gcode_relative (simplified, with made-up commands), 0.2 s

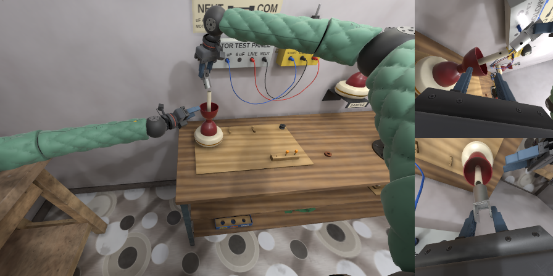R 883 -68 400, 25 18 -95, -59 81 0, 33. L 794 -13 254, 62 -78 -10, -40 -43 81, 50. Base. Head -6 41. Camera 149 -7 666, 74 -8 -67, -10 -99 0

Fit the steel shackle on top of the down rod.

T1 G91 G1 X0.0 Y0.0 Z0.0 A0.0 B0.0 C0.0 S22.6
T2 G91 G1 X4.0 Y-8.9 Z1.8 A5.7 B-5.2 C2.3 S49.9
